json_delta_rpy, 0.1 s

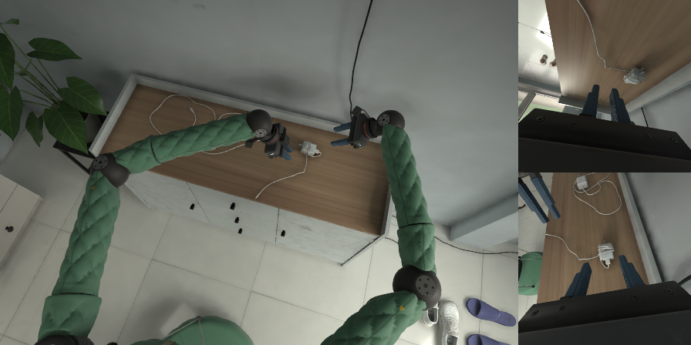R 990 -281 904, -2 71 -70, 100 4 0, 51. L 873 -132 901, 6 -50 -87, 99 13 0, 20. Camera 320 -218 2011, 37 14 -92, 29 -96 -2

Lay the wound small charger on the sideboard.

{"right": {"position": {"x": 0.5, "y": -0.2, "z": -0.9}}, "left": {"position": {"x": 0.5, "y": -0.2, "z": -0.8}}}
